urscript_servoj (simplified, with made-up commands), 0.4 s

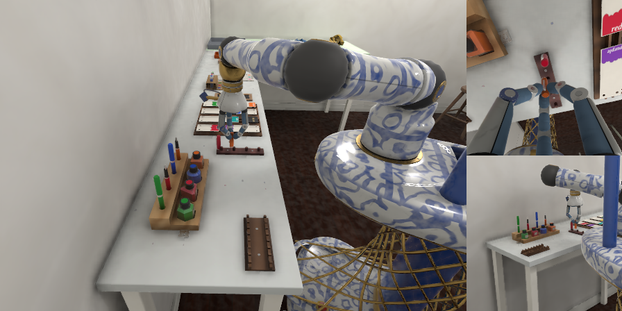R joints -62 77 -87 109 79 83 65, 496 61 75, 0 -1 -100, -37 -93 1, 8, tips 0 -11 146, 11 7 146, -10 6 146. Torso joints 527. Base. Camera 193 695 471, 35 -75 -56, -90 -43 2
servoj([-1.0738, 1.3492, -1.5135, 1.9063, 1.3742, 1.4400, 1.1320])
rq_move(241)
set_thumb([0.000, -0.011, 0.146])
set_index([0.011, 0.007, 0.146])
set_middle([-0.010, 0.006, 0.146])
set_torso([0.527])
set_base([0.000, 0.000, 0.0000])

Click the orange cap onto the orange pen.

servoj([-1.0830, 1.2933, -1.6270, 1.7448, 1.2834, 1.5712, 1.4848])
rq_move(255)
set_thumb([0.000, 0.001, 0.140])
set_index([-0.005, -0.003, 0.136])
set_middle([0.005, -0.002, 0.137])
